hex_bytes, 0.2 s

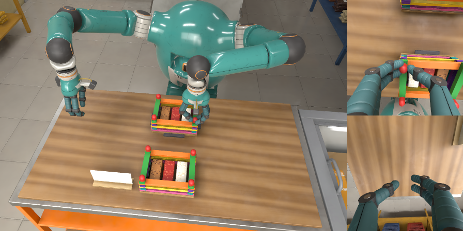R -319 687 653, 0 100 0, -10 0 -100, 24, tips 0 -21 145, 12 20 147, -12 20 146. L 78 738 648, 1 100 2, -99 1 11, 8, tips 0 12 144, 12 -11 145, -12 -14 146. Base. Camera 839, 0 74 67, 100 0 0

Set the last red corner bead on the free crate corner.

800800800800800800CF4800800800800800800800800800800800811800800800E8780082C8078007D78058007D0809800800800
